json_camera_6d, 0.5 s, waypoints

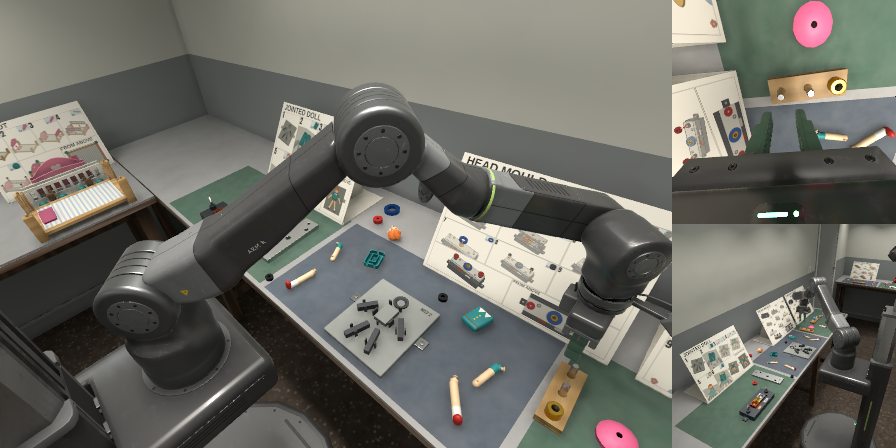R 411 207 621, 11 79 61, -72 48 -50, 28. Base. Camera 687, -11 -79 -60
{"arm": {"position": [0.411, 0.207, 0.621], "rotation": [0.684, 0.387, -0.618, -0.722, 0.482, -0.497], "gripper": 0.028}, "base": [0.000, 0.000, 0.000]}

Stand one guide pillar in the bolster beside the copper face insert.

{"arm": {"position": [0.423, 0.214, 0.617], "rotation": [0.683, 0.377, -0.626, -0.722, 0.480, -0.499], "gripper": 0.028}, "base": [0.000, 0.000, 0.000]}
